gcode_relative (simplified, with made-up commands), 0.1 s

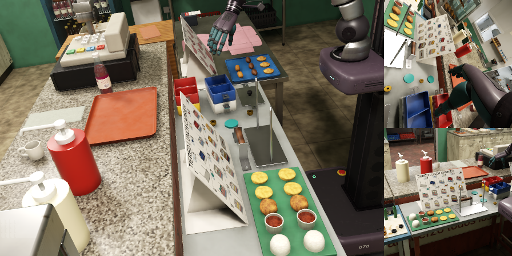R 530 -104 309, 24 -6 -97, 56 82 9, 96, tips 15 -12 123, 21 106 124, 4 106 125, -13 107 122, -28 104 102. Base. Camera 688 1254 872, 1 -83 -56, -99 7 -13

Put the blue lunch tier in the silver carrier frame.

G91 G1 X2.0 Y-6.9 Z-5.2 A-0.7 B-0.8 C3.8 S96.0
